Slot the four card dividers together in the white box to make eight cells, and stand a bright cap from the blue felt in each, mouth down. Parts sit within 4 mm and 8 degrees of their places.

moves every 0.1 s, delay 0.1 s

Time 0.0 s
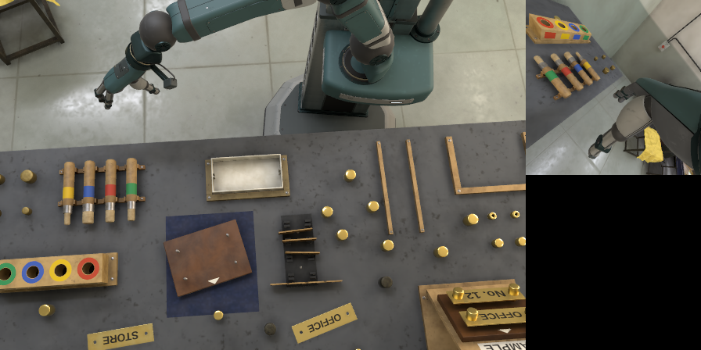C574 R426758372500600501404500472096t515488623i521606624m504606625e537697408

hold
Rm500498500
Ri498500500m500481499
Ri496500500m500456485
Ri495500500m501445462
Rm502458456
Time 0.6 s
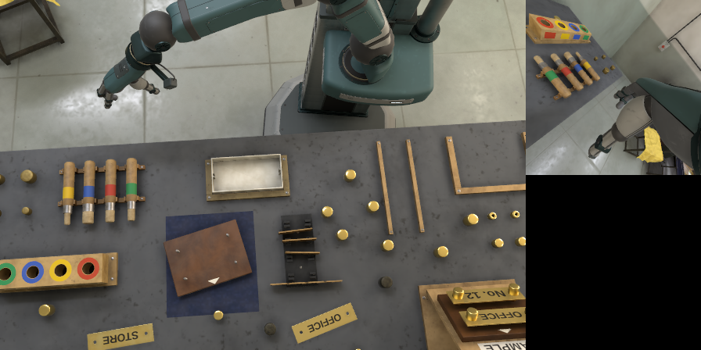C574 R426758372500600501404500472086t515488623i518605624m504573618e537697408

Ri498500500m502481468
Rm501495486
Rm501499493
Rm500500495
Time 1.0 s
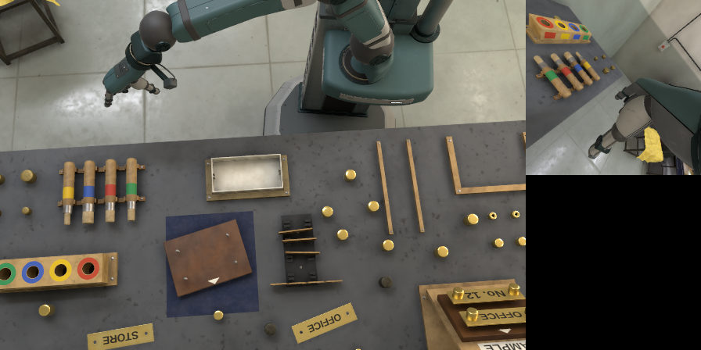C574 R426758372500600501404500472071t515488623i516605624m506543578e537697408

Rm500500497 B500500502
B499500508
B497500517
B495500527
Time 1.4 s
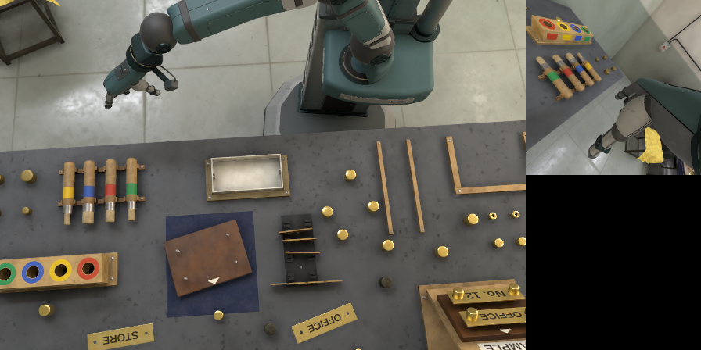C574 R427758370500600501405500470072t515488623i516605624m506544575e538697408

R500500500 B494500535
R501500499 B493500542
B492500549
B491500556
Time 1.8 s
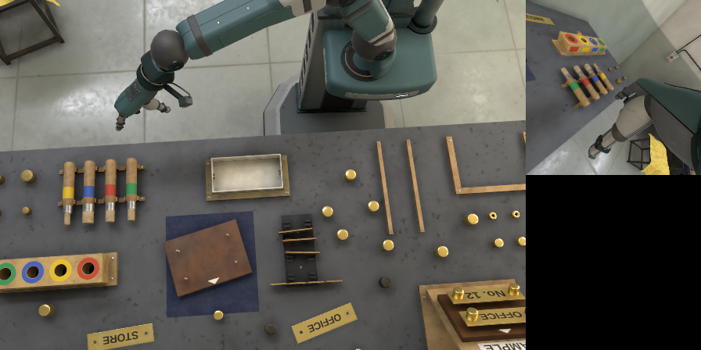C574 R435758357500600501408500460072t515488623i516605624m506544575e540697407

B490499562
R500500499 B489499568
B488499572
B487499576
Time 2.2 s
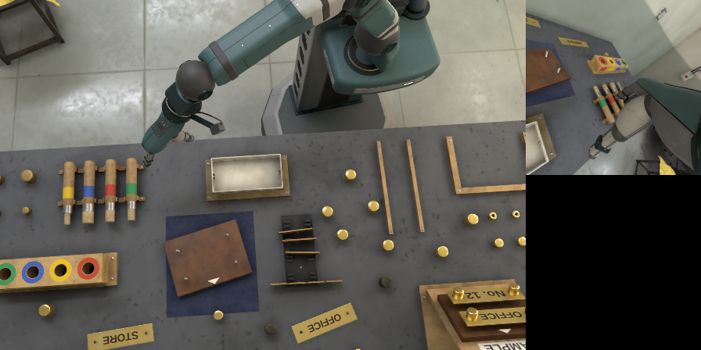C574 R452758336500600500418500443072t515488623i516605624m506544575e546697405

B487499579
B487499582
B486499583
B486499583
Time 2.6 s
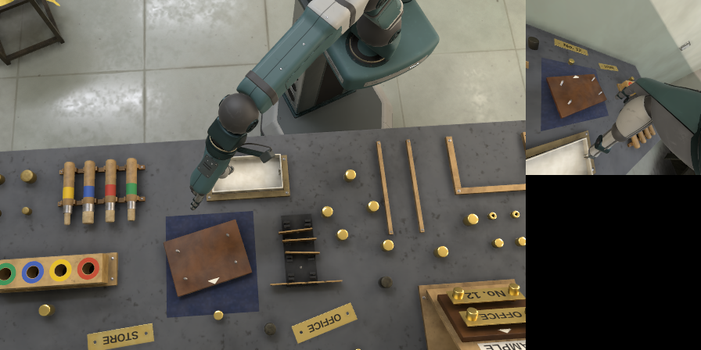C574 R479758315500600500434500425072t515488623i516605624m506544575e553697404

B486499583
B487499583
R501500500 B487499580
B487499577
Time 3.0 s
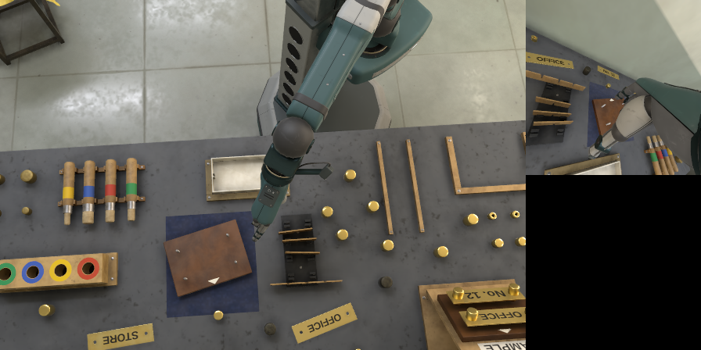C574 R511758300499600500454500411072t515488623i516605624m506544575e561697405

B488499573
B489499568
B490499563
R500500500 B490499556
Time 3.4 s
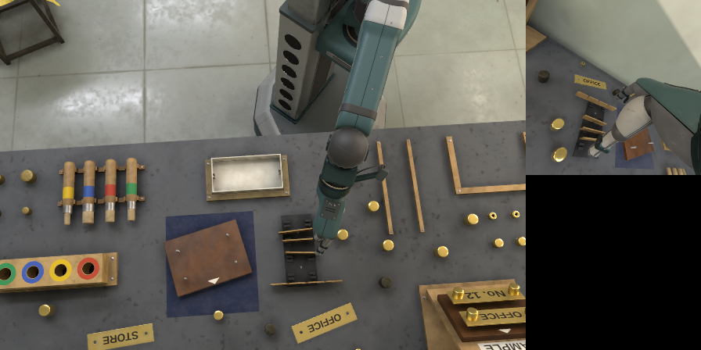C574 R541758295499600500474500403072t515488623i516605624m506544575e567697408

B491499550
R499500500 B493499543
B495499535
B496499528
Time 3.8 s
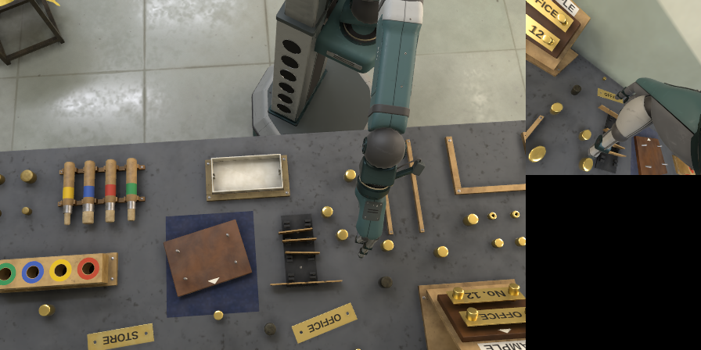C574 R560758295499600500488500401072t515488623i516605624m506544575e571697411

B497499519
B498499511
R499500500 B498500504
B494499506
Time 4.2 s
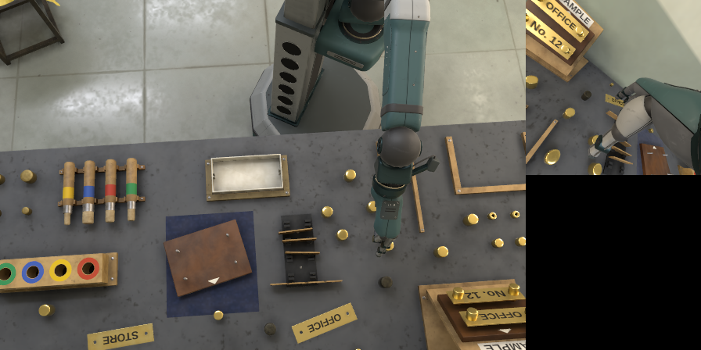C574 R567758295499600500493500400072t515488623i516605624m506544575e573697412

B488499512
B480499520
B473499525
R500500500 B466499531
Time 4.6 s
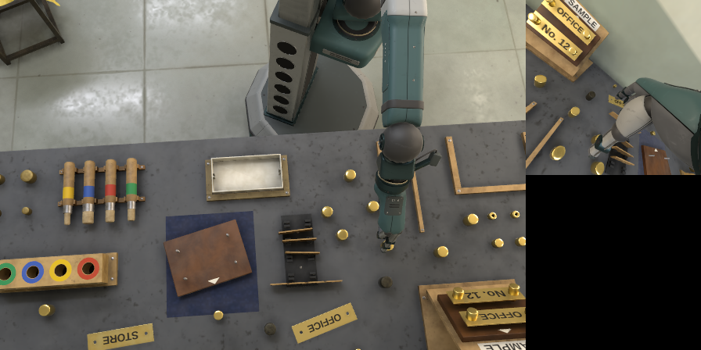C574 R570758298499600500498500400072t515488623i516605624m506544575e570697415

R501500500 B460498537
B454498545
B449498550
B444497555
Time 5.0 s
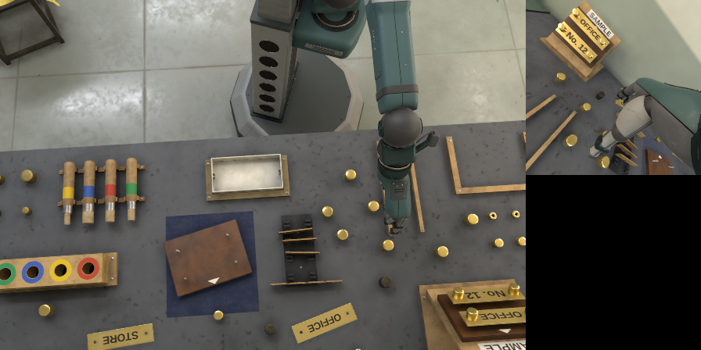C574 R573758307499600500511500401072t515488623i516605624m506544575e560697422

R500499500 B440497562
B436496565
R500500500 B433496569
B430495571
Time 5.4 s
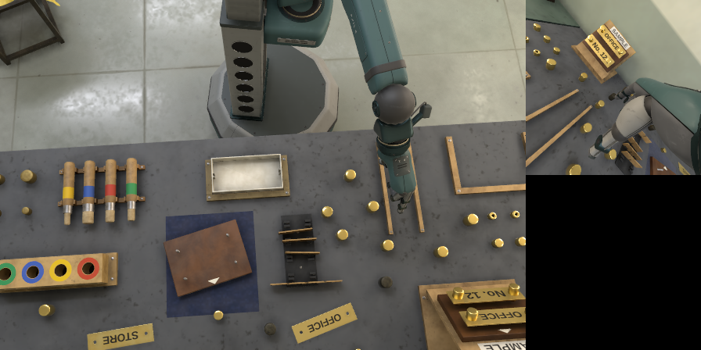C574 R576758320499600500529500404072t515488623i516605624m506544575e542697430

B429495573
R501500500 B427495574
B427495574
B428495574
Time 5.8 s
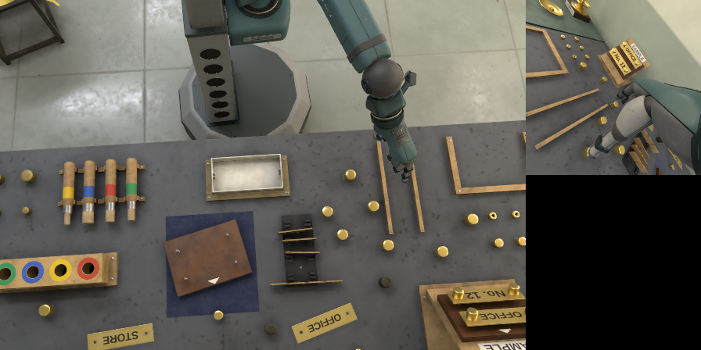C574 R577758337499600500550500413072t515488623i516605624m506544575e519697437

B429495573
B430495571
B433495568
B436495564
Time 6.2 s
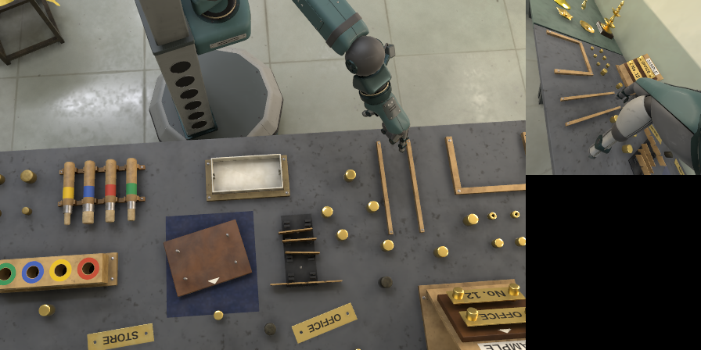C574 R574758351500600500566500425072t515488623i516605624m506544575e495697437

B440496559
B444496554
B450497548
R501501500 B455497542
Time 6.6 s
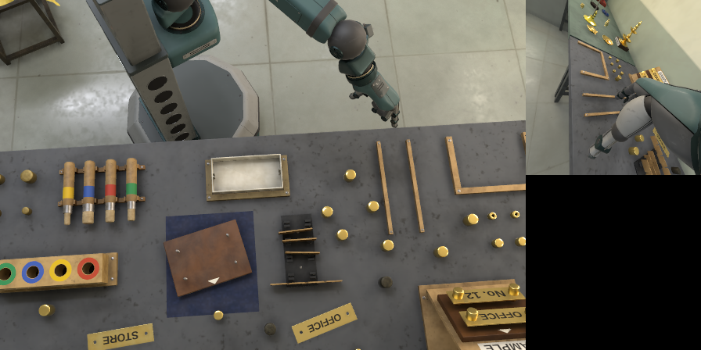C574 R569758366500600500580500440072t515488623i516605624m506544575e475697434

B462498535
R500500500 B468498529
B474499521
B480499514
